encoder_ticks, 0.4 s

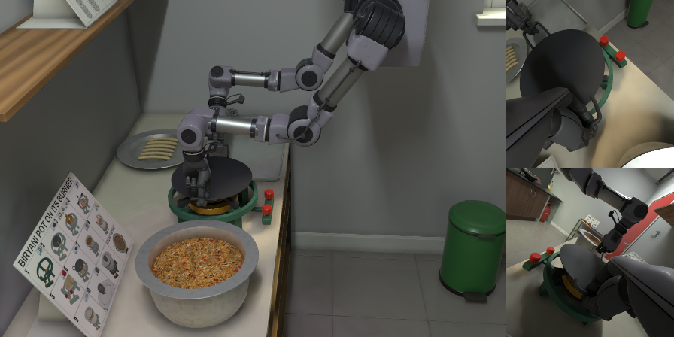R joints 27 -5 67 47 -92 -85, 521 -70 162, -1 25 -97, -1 97 25, 0, tips 15 44 123, 21 50 125, 5 46 123, -12 43 56, -28 40 51. L joints 27 -5 69 -2 -97 -87, 519 273 164, -2 58 -82, 0 82 58, 0, tips 15 -47 122, 21 -53 125, 5 -47 124, -12 -43 56, -28 -40 51. Torso joints 587. Base. Camera 175 1686 1122, 12 -85 -51, -99 -11 -4
2358,1993,2814,2587,1001,1078,0,15,44,123,21,50,125,5,46,123,-12,43,56,-28,40,51,2360,1995,2836,2021,941,1054,0,15,-47,122,21,-53,125,5,-47,124,-12,-43,56,-28,-40,51,587,0,0,2048

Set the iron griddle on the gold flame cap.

2373,1992,2746,2590,1040,1049,0,22,80,101,19,31,114,5,30,112,-12,43,56,-27,40,51,2373,1999,2776,2028,983,1047,0,21,-79,101,19,-33,114,5,-31,112,-12,-42,56,-27,-39,51,588,0,0,2048
